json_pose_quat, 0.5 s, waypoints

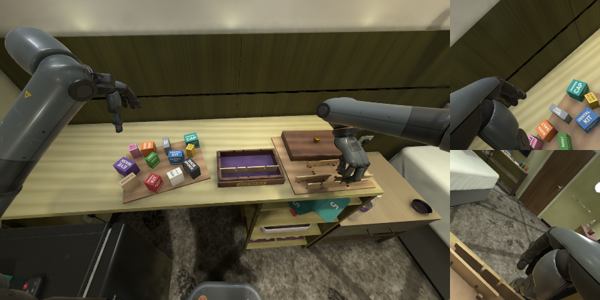R 465 -404 90, -14 -2 -99, -97 -21 14, 13, tips 17 32 124, 25 61 125, 6 62 124, -13 40 66. L 546 305 266, 0 0 -100, -100 0 0, 96, tips 17 13 122, 29 -106 123, 6 -107 125, -18 -107 121. Base. Camera 131 1 560, 69 1 -73, 2 -100 0
{"right": {"position": [0.465, -0.404, 0.090], "rotation": [0.054, 0.776, -0.626, -0.047], "gripper": 0.013, "thumb": [0.017, 0.032, 0.124], "index": [0.025, 0.061, 0.125], "middle": [0.006, 0.062, 0.124], "ring": [-0.013, 0.040, 0.066]}, "left": {"position": [0.546, 0.305, 0.266], "rotation": [0.001, 0.707, -0.707, 0.000], "gripper": 0.096, "thumb": [0.017, 0.013, 0.122], "index": [0.029, -0.106, 0.123], "middle": [0.006, -0.107, 0.125], "ring": [-0.018, -0.107, 0.121]}, "base": [0.000, 0.000, 0.000]}

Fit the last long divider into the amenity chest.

{"right": {"position": [0.464, -0.405, 0.046], "rotation": [0.053, 0.776, -0.627, -0.046], "gripper": 0.012, "thumb": [0.017, 0.033, 0.124], "index": [0.025, 0.061, 0.124]}, "left": {"position": [0.545, 0.305, 0.267], "rotation": [0.000, 0.707, -0.707, 0.001]}}
